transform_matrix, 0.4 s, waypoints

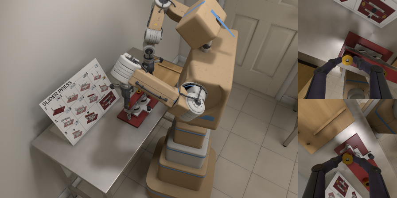R 308 -87 150, 0 0 -100, -61 79 0, 23, tips 0 -20 146, 0 20 146. L 364 126 149, 0 0 -100, 21 -98 0, 24, tips 0 21 146, 0 -20 146. Base. Camera 3 922 1200, 19 -62 -76, -96 -29 0
right matrix: -0.794 -0.607 0.001 0.308 -0.607 0.794 0.002 -0.087 -0.002 0.001 -1.000 0.150; gripper: 0.023; thumb: 0.000 -0.020 0.146; index: 0.000 0.020 0.146
left matrix: 0.978 0.209 0.003 0.364 0.209 -0.978 0.004 0.126 0.004 -0.003 -1.000 0.149; gripper: 0.024; thumb: 0.000 0.021 0.146; index: 0.000 -0.020 0.146
base: 0.000 0.000 0.000

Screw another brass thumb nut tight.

right matrix: -0.957 0.291 0.001 0.309 0.291 0.957 0.001 -0.087 -0.001 0.001 -1.000 0.149; gripper: 0.009; thumb: 0.000 -0.005 0.140; index: 0.000 -0.001 0.138
left matrix: 0.741 -0.672 0.003 0.364 -0.672 -0.741 0.000 0.126 0.002 -0.002 -1.000 0.150; gripper: 0.009; thumb: 0.000 0.005 0.139; index: 0.000 0.002 0.137
